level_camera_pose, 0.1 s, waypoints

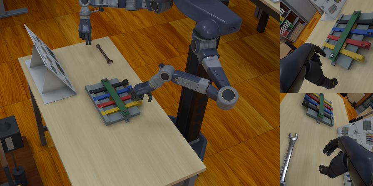R -251 1335 1846, 0 100 0, 10 0 -99, 35, tips 14 22 124, 24 71 125, 7 71 126, -10 40 66, -22 39 59. L 74 1316 1324, -1 100 0, 100 1 -10, 49, tips 18 -3 124, 15 -92 125, 7 -43 73, -10 -41 63, -21 -38 57. Base. Camera 2307, 4 69 72, 100 -5 0
R437834711500600500510500401035t500500500i500500500m500500500r500500500l500500500 L519829581499600500600501490049t500500500i500500500m500500500r500500500l500500500 B500500500

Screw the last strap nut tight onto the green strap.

R437834711501600500511500401035i500499500m499499500l501501499 L527825581500600500600500490049t499501501m500500499r500500501l500499501
